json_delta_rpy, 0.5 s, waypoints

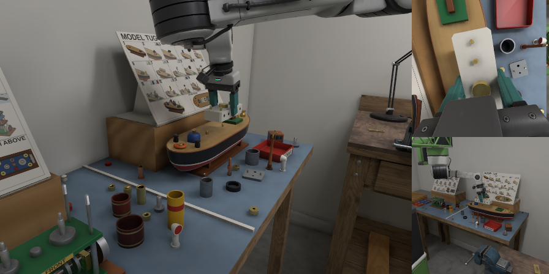R 669 -209 183, -5 -24 -97, -98 20 0, 58. Base. Camera 466 618 376, 29 -90 -32, -95 -31 3

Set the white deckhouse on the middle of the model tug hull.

{"arm": {"position": {"x": -1.4, "y": -8.0, "z": -27.9}, "rotation": {"roll": -0.4, "pitch": -0.3, "yaw": -1.5}, "grip": 0.54}}
